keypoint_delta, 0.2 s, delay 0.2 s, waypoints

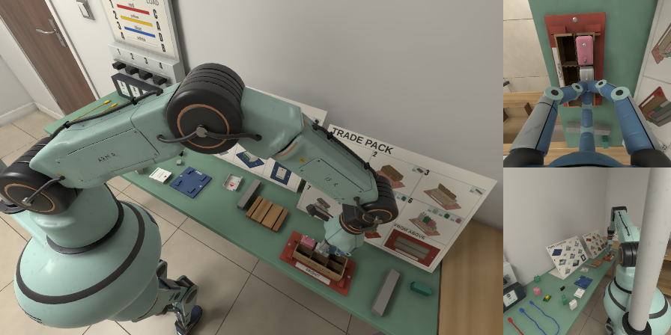R 224 623 280, -7 100 6, 89 4 45, 0, tips 0 -7 147, 8 5 147, -7 4 146. Base. Camera 1537, 2 73 68, 100 -2 0

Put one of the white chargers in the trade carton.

R500500501491500493509501503t500494500i506503500m495503500 B499500500
